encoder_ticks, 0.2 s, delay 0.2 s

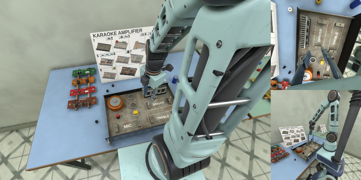R joints -7 6 -11 139 2 36 58, 329 -21 103, 0 1 -100, -90 -43 0, 46. Torso joints 318. Base. Camera -8 120 644, 58 -12 -81, -21 -98 0
1972,2112,1917,3628,2076,2455,2706,46,318,0,0,2048

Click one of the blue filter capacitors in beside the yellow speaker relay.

2101,2115,1836,3630,2080,2450,2493,46,318,0,0,2048
